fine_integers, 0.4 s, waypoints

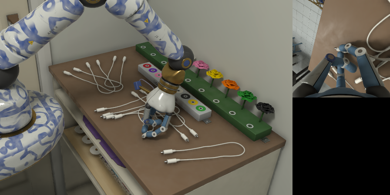R 423 -179 874, -39 2 -92, 92 -4 -39, 15, tips 0 28 101, 10 -4 144, -8 2 144. Base. Camera -67 -922 1585, 45 70 -55, 85 -52 4
42280,-17935,87351,-20408,-19470,3973,1544,0,2832,10149,1016,-353,14354,-773,234,14350,0,0,0

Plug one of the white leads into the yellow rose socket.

42266,-17944,87146,-20431,-19494,3998,1763,0,2828,10191,-1021,-280,13282,1011,-371,13127,-10,11,2
